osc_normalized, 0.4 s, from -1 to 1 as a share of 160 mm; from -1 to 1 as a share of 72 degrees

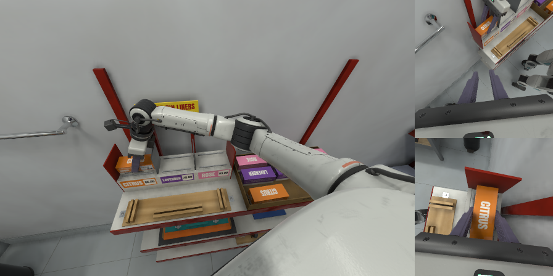R 592 30 121, 22 34 -92, 92 -38 8, 53. L 451 300 355, 24 -35 -91, -83 -56 0, 30. Base. Head -30 41. Camera 143 -42 565, 65 -37 -66, -50 -87 0

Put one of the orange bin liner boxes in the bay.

[0.001, 0.001, -0.005, 0.000, 0.000, 0.000, -0.19, 0.000, 0.000, 0.000, 0.000, 0.000, 0.000, 0.53, 0.000, 0.000, 0.000, 0.000, 0.000]
